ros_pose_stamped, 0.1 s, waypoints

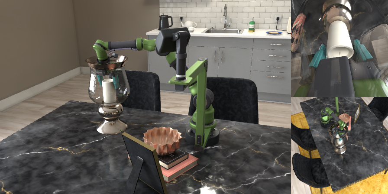R 499 27 1032, -1 -25 -97, 100 -9 1, 84. Camera -237 1309 1502, 36 -87 -35, -93 -37 -3
pose: {position: {x: 0.4986, y: 0.0268, z: 1.0323}, orientation: {x: 0.731, y: 0.670, z: -0.090, w: 0.088}}
gripper: {position: 0.0837}

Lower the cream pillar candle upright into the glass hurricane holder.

pose: {position: {x: 0.4986, y: 0.0246, z: 1.0628}, orientation: {x: 0.731, y: 0.670, z: -0.090, w: 0.087}}
